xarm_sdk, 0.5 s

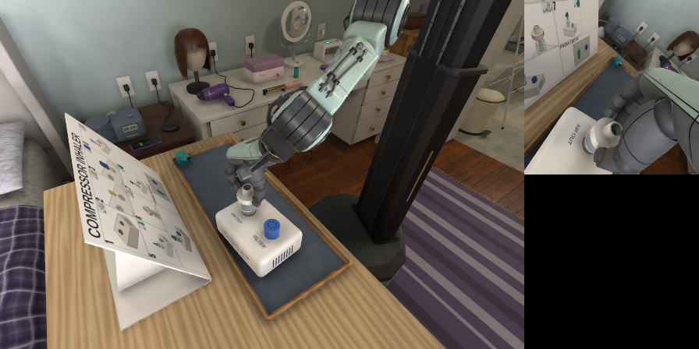R 610 377 142, 0 0 -100, 44 -90 0, 43, tips 19 24 149, 31 86 150, 8 86 150, -14 52 67. Camera 659 808 574, -14 -74 -66, -98 19 0
arm.set_servo_cartesian([610.0, 377.5, 141.7, 180.0, -0.2, 26.3])
arm.set_gripper_position(317)
arm.move_thumb(18.8, 24.1, 148.7)
arm.move_index(30.9, 86.1, 150.1)
arm.move_middle(8.0, 86.1, 149.9)
arm.move_ring(-14.3, 52.2, 67.4)

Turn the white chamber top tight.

arm.set_servo_cartesian([609.5, 378.1, 141.6, 179.8, 0.2, 31.2])
arm.set_gripper_position(359)
arm.move_thumb(19.3, 19.5, 148.8)
arm.move_index(31.2, 90.6, 150.0)
arm.move_middle(8.0, 90.7, 150.1)
arm.move_ring(-14.3, 52.3, 67.5)
